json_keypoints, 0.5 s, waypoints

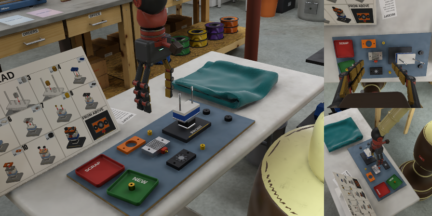R 568 -171 172, 1 0 -100, -11 -99 0, 90. Camera 4 551 631, 53 -70 -47, -81 -58 -6
{"arm": {"points": [566.9, -171.1, 291.8, 574.0, -116.4, 171.8, 562.3, -226.3, 171.8]}}

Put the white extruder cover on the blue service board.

{"arm": {"points": [553.8, -273.2, 306.8, 561.4, -218.1, 187.0, 548.0, -327.7, 186.6]}}
